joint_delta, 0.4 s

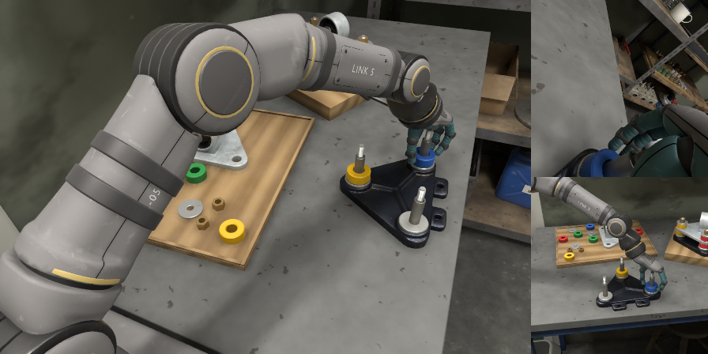R joints 10 51 -19 68 7 26 15, 630 -240 45, 1 0 -100, 80 -61 1, 41, tips 11 12 104, 20 65 105, 5 65 105. Torso joints 531. Base. Camera 12 -246 516, 66 34 -67, 41 -91 -6

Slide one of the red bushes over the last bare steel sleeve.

R499493499501499506500509t502496500i500506500m500506500 B500500500
